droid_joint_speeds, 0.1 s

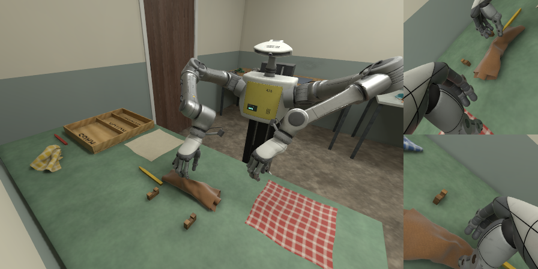R joints 106 32 -109 61 -89 48 -122, 792 -36 912, 0 0 -100, 100 -3 0, 37, tips 14 24 134, 25 77 136, 6 78 135, -12 78 131. L joints 115 68 -124 118 67 -28 61, 663 197 944, 0 0 -100, -89 45 0, 32, tips 15 -27 134, 25 -75 135, 6 -75 136, -11 -75 132. Torso joints 605. Base. Camera 1235 318 1410, -72 -49 -50, -58 82 3

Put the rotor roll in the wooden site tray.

[0.07, 0.18, 0.00, 0.21, -0.02, 0.02, 0.01, 0.59, 0.000, 0.000, 0.000, 0.000, 0.000, 0.000, 0.000, 0.000, 0.000, 0.000, 0.000, 0.000, 0.00, 0.00, 0.00, -0.01, 0.02, 0.01, -0.02, 0.69, 0.000, 0.000, 0.000, 0.000, 0.000, 0.000, 0.000, 0.000, 0.000, 0.000, 0.000, 0.000, -0.001, 0.000, 0.000, 0.00]
